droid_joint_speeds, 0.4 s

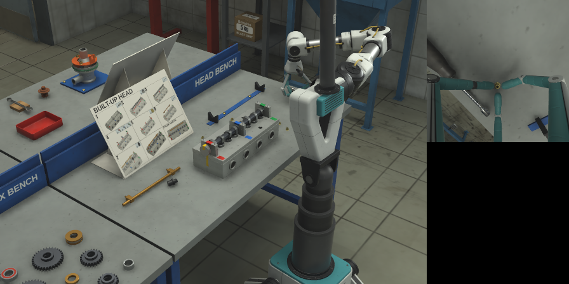R joints 117 81 -122 117 87 -79 5, 479 -463 -1, 0 0 -100, 86 51 0, 18, tips 0 -15 168, 13 8 168, -14 8 168. Torso joints 279. Base. Camera -991 1597 1388, 58 -60 -54, -73 -69 -2

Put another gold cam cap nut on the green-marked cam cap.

[-0.06, -0.02, -0.01, -0.04, -0.02, 0.06, 0.26, 0.90, 0.000, 0.000, 0.000, 0.000, 0.000, 0.000, 0.000, 0.000, 0.000, 0.000, 0.000, 0.000, 0.000]
